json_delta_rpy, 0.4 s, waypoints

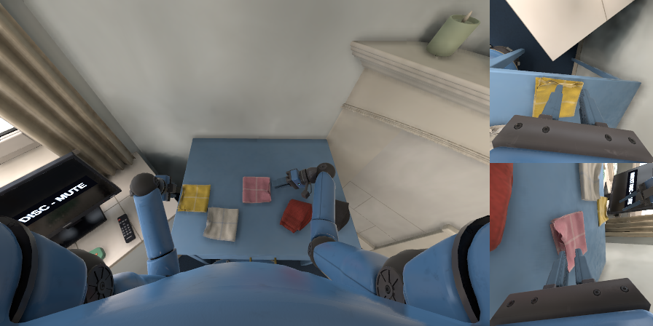R 485 -145 229, 2 83 -56, 1 56 83, 17. L 436 314 272, 35 1 -94, 94 1 35, 34. Base. Head 0 56. Camera 101 0 987, 56 0 -83, 0 -100 0

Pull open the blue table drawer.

{"right": {"position": {"x": 0.0, "y": -6.0, "z": 24.0}, "rotation": {"roll": -13.5, "pitch": 0.4, "yaw": -0.2}, "grip": 0.22}, "left": {"position": {"x": -0.9, "y": 0.6, "z": 0.2}, "rotation": {"roll": 0.0, "pitch": -0.7, "yaw": 0.0}}, "base": {"forward": 0.5, "left": -0.2, "turn_left": 0.0}}
